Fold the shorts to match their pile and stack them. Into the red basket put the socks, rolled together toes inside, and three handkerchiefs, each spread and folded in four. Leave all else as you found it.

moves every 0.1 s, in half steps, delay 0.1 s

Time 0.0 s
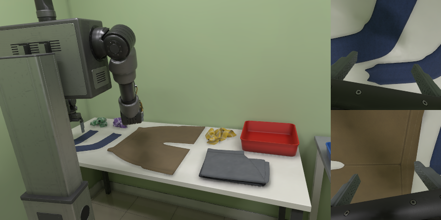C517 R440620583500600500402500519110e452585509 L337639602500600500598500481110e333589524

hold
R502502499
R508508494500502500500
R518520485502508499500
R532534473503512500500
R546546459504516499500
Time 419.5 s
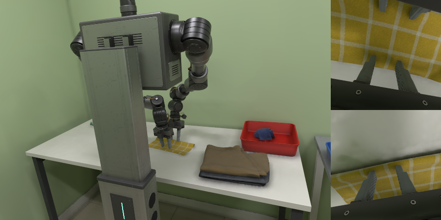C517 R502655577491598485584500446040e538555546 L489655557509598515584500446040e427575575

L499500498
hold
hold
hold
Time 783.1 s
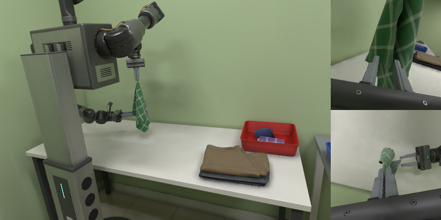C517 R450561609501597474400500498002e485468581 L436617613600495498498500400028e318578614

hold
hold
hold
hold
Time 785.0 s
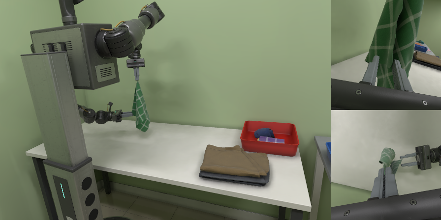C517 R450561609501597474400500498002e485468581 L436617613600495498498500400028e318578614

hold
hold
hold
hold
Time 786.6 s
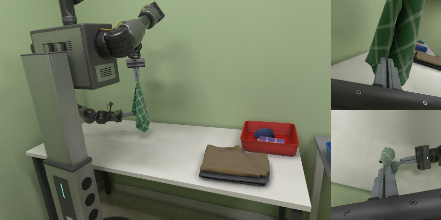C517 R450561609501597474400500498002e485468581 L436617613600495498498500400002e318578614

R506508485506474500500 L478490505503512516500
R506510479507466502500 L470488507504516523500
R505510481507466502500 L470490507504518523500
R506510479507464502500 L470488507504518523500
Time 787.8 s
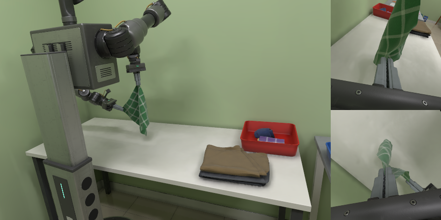C517 R453567598504600492419499441002e494467576 L420609615589538474471501404002e305550636

R502516477513476512500 L467476499508512525500
R502514477513476512500 L467474499508512525500e499440530
R501514476515476511500 L467474499508512525500e502442527
R499514477515476511500 L467474499508512525500
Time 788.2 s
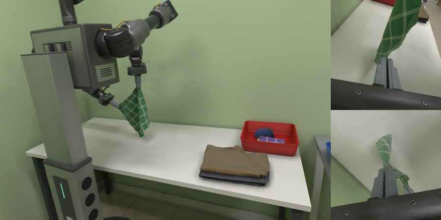C517 R453570593496600502430498428002e503469572 L413604615579553470464501407002e303539641

R499516477513476512500 L469474497508512525500
R498520478514482517500 L472470495511510525500
R495526478515486521500 L472466492513508528500
R495530478516490523500 L474462488514506530500
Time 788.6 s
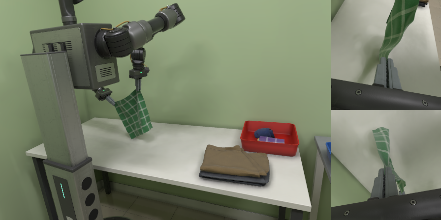C517 R452575589483598511442500419002e515477565 L406598614565570469457500410002e304527646

R495532478515490524500 L474460488514506530500
R494532477515490524500 L474460488514506530500
R492530478515490524500 L474460488513506528500
R490530479516490526500 L474460488514506530500
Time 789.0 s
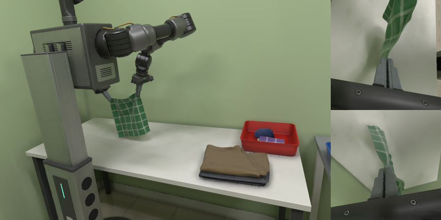C517 R451581584467592519448499415002e528491555 L401590612549583475454500411002e311516651

R489528478515490524500e550570432 L473464486513506528500
R488528471e526552460 L475486479510504521500e555454516
R485526463503498503500 L476508468505502512500e533488509
R478524461499500496500 L473524462502500506500
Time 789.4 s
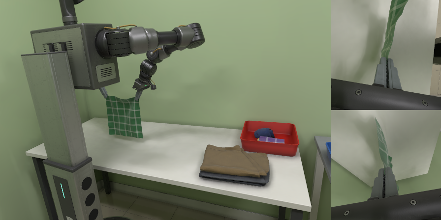C517 R449586580457587524452500412002e534500547 L396586609537591480452500412002e319508654

R478522464498500494500 L473524465501500504500
R486514478 L482516479
R495508488
hold
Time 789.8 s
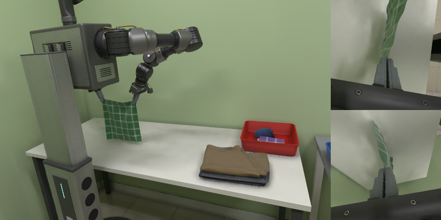C517 R446590574459588523451500413002e532505549 L392590603535592481452500412002e323510655

L503500497
hold
R498498501
hold
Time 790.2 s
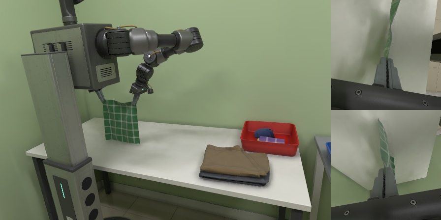C517 R446590574459588523452500413002e532505550 L393590603534592481452499412002e323511655

hold
hold
hold
hold
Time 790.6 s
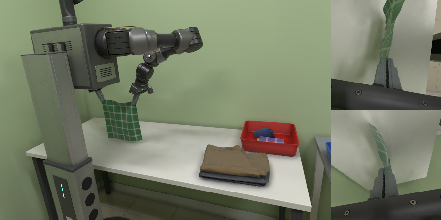C517 R446590574459588523451500413002e532505550 L392590603534592481452499412002e323511655

hold
hold
hold
R504514505 L502512506501500502500
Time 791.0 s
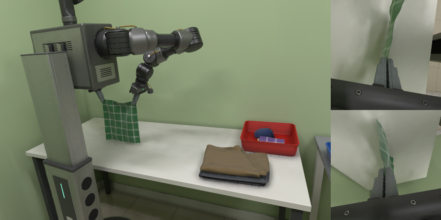C517 R446590574459588523451500413002e532505550 L392590603534592481452499412002e323511655

R508526509 L506526510
R510534512 L506534513503500503500
R512534514 L506534516
R512532521503500497500 L508534522504500502500
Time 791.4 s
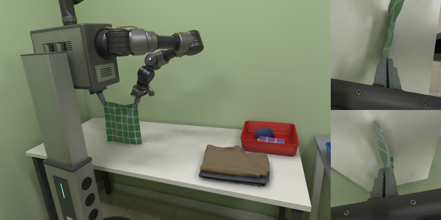C517 R448596576459588523452500412002e533510548 L394596606533593482452500412002e323515654

R515532527506500495500 L513532528508500501500
R517530533508500494500 L516532531510500499500
R519530531506500495500 L517530533510500499500
R520530533506500495500 L518532534510500499500
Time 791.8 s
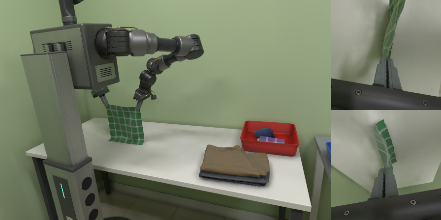C517 R450601581462589526452505413002e533514547 L396601611533593486452504412002e325518654

R519532531506500495500 L520530533511500501500
R520536533508500494500e494520502 L518536534511500501500
R521540534508500494500e493522504 L518538534510500499500
R521542537508500494500 L518542537512498498500e510520497
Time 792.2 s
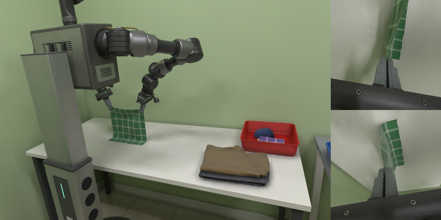C517 R454608587465589529452510413002e532518547 L400608617532594493452510413002e327522654

R521542537508502494500 L518542537512498498500
R520542536508502494500 L519542539512500498500
R521542534508502494500 L521542537510500499500
R521542534508500494500 L520542536510500499500
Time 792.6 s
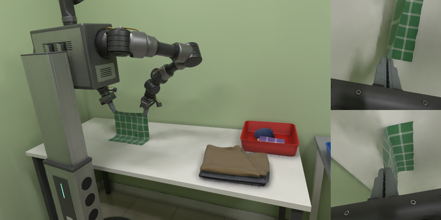C517 R458617595469589534452516414002e531523547 L403617625533594499452516414002e329526653

R521542537508500494500 L520542536510498499500
R520542536508500494500 L520542536512498498500
R520540536508500494500 L520542536512498498500
R520540533508500494500e486522509 L517540536510500497500
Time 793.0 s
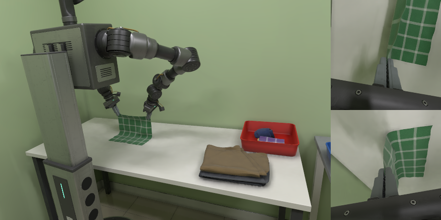C517 R463626603473588539453523415002e528531548 L408626633533594507453523415002e333533651

R519538531508502494500 L517538533509500498500
R517538530508502494500 L516538531509500498500
R519536531508502494500 L517536533509498498500
R519536531508500494500 L516536531509498498500e518518493
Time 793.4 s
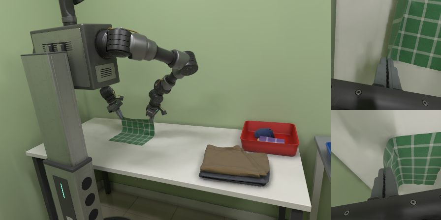C517 R466633608476587542454528416002e526534550 L411633639535593512453528416002e334537650

R517536530506500495500 L517536530509498498500
R517536530506500495500 L517536530510500499500
R517536530506502495500 L516536531510500499500
R519536531508502494500 L516536531509498498500
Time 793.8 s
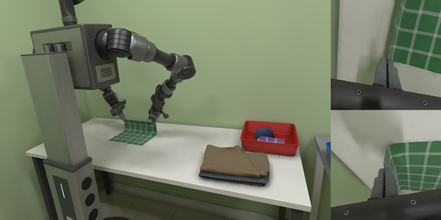C517 R470641615479586546455534418002e521540551 L415641646535592518454533418002e339542648

R517536530508502494500 L516536531509498498500
R519534531505500493500e476518515 L517534533509498498500
R519532531503500495500e474516516 L518530534507498499500
R521528534505502496500e474516516 L517528533507498499500
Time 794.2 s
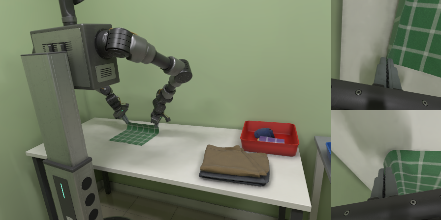C517 R473647621483585549456538419002e518544553 L418647651536591523456538419002e342545646

R520528533505502496500 L517530533507498502500
R520528533503500495500 L518528534508500501500
R517526530503500495500 L517526533
R511516519 L510516521504498499500
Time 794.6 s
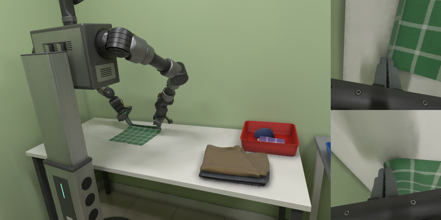C517 R477653628485584552456541420002e513548556 L421653658535590527456541420002e348549643

R505508506
hold
hold
hold
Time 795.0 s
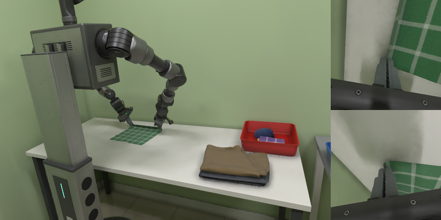C517 R477655629486584552456542420002e510549556 L422655660536589528457542420002e349550642

hold
hold
L500500503
hold
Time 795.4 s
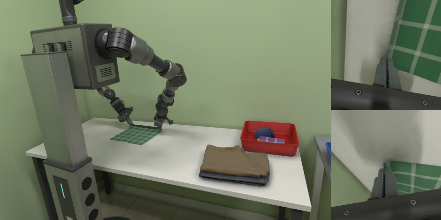C517 R477655629486584552456542420002e510549556 L422655660536589528457542420002e349550642

L498500501
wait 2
R498486494 L496488495498500501500
R495474488497500503500 L491474489497500503500
R493464485 L490464485495500504500
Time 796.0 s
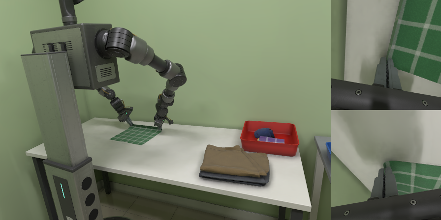C517 R477654629486584552456542420002e511549556 L422654660535589528457542420002e349550642

R493466482494500502500 L489466483495500504500e490472516
R491466484 L490466485495500504500
R491468484494500502500 L490468485
R489470478494500502500 L488472479495500504500
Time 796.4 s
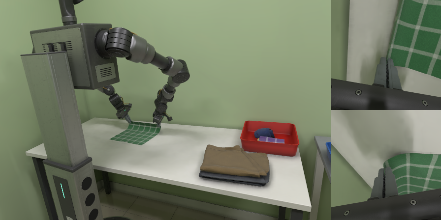C517 R476647626485585550456539419002e515544555 L420647657534591525456539419002e347545645

R485474473494502502500 L484474472495500504500
R484476469494500502500e516480497 L481476469493500504500
R483476467493500504500e516478497 L481478469493500504500
R483476470493500504500e515480496 L481478471494500505500
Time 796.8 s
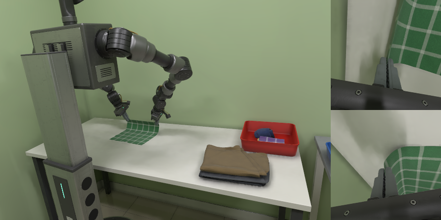C517 R473642621483587547455535418002e519540554 L417642652532592522455535418002e343542647

R481480469494500502500e513484494 L480478470495500504500
R482484466495500504500 L480484467495500504500
R481492461 L479492463
R479496463497500503500 L479496463497500503500
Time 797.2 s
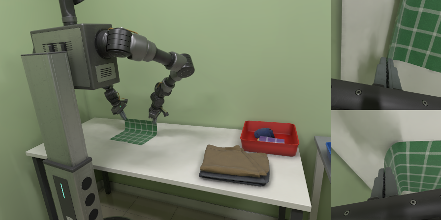C517 R469637614481588543454531417002e522537552 L413638645530594518454530416002e340540648

R479498463496500501500 L478498461497500503500e490498501
R479498463 L478498464497500503500
R479498463496500501500 L478498464497500503500
R479506463 L478506464
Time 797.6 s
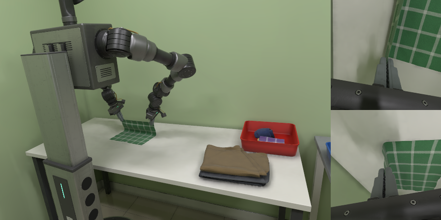C517 R465637607480589541454528416002e523538550 L409637637529594516454528416002e338540648

R482512466 L480514464498500501500
R482518466e496516493 L480518467498500501500
R483518467498500501500 L481518469498500501500
R484518469 L481518469498500501500
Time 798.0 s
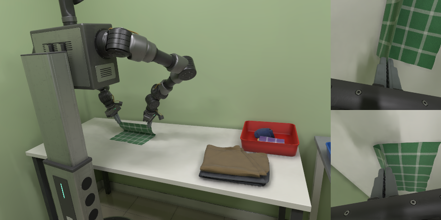C517 R461639601479589540453527416002e523540549 L406639631528595515454527416002e336542647

R483520467 L480520467498500501500
R480526464 L479526466
R480530464 L478532464e493522488
R480534464 L478534464
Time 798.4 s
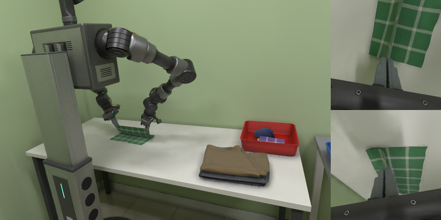C517 R457644593479589540453527416002e522546545 L402644624528595514453526415002e334547644

R482532466 L479532466
R488522476 L486522478
R495510488
hold
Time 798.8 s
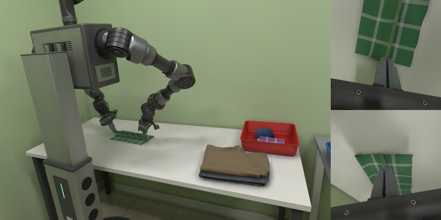C517 R454649588479589540453527416002e520550543 L398649618528595514453526415002e332551642

hold
hold
R498506494499500498500e495500509 L494506492
R493512488e491506508 L487514485
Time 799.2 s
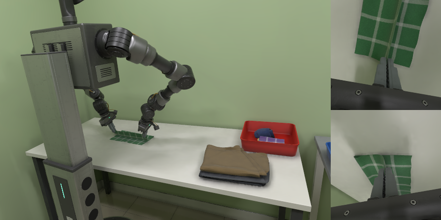C517 R454649588479589540453527416002e520550543 L399649618528595514453526415002e332551642

R490518485497502497500e490512503 L483518480
R490518485 L485516482
R491518486 L486516483
R494516490497500497500 L488516486
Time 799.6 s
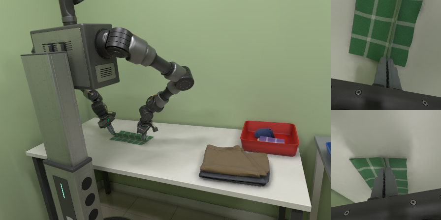C517 R452652586480590539453526416002e519552544 L396652615528595514453526415002e331553641

R495514491 L491516489
R495512491 L491514489
R496510493 L494510492
hold
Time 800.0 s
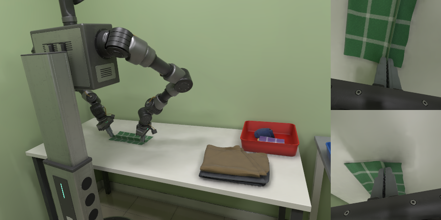C517 R451655584481591538453526415002e517555543 L394655613528595514454526415002e330556639

hold
hold
R501500502499500498522 L498500501500500500522
hold
hold
